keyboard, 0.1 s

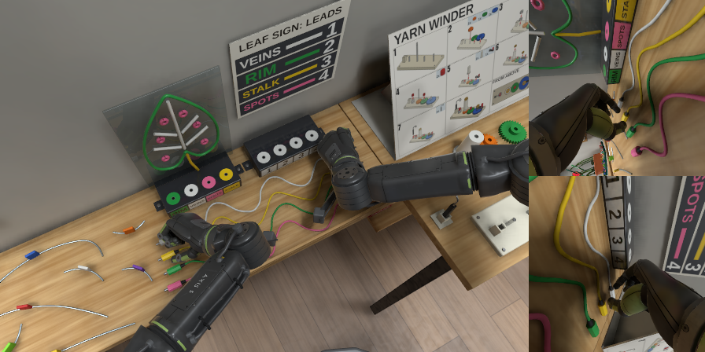R 184 840 476, 53 71 46, -65 -1 76, 9, tips 15 30 124, 15 64 125, 6 43 74, -10 40 67, -21 39 59. L -195 831 238, -63 70 -33, 46 -1 -89, 9, tips 15 -30 125, 15 -64 125, 6 -43 75, -10 -40 66, -21 -39 60. Base. Camera 858, -1 90 44, 100 1 0

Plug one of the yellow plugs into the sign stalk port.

R> s2 e1 L> f2 x1
